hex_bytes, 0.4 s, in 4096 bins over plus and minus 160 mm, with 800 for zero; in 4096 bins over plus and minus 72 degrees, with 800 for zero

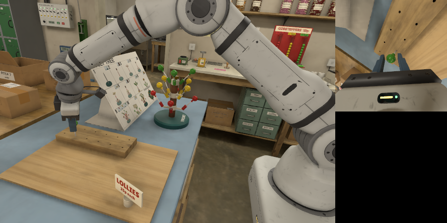R -299 338 578, -18 94 30, 31 34 -89, 37. Base. Camera 421, 3 42 91, 100 -8 0

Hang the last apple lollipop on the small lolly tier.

7FC800803800800800FFF800800800
